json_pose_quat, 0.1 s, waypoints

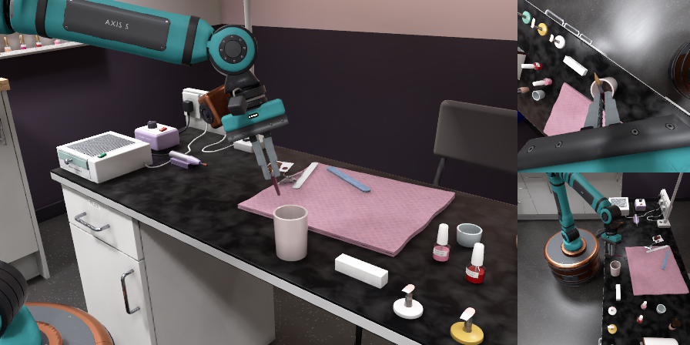R 679 -72 177, 25 -23 -94, -97 -4 -25, 6. Camera 635 -939 529, 2 93 -38, 100 -4 -5
{"arm": {"position": [0.679, -0.072, 0.177], "rotation": [0.008, -0.702, 0.691, -0.172], "gripper": 0.006}}

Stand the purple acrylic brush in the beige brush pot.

{"arm": {"position": [0.707, -0.068, 0.208], "rotation": [-0.090, -0.785, 0.544, -0.282], "gripper": 0.000}}
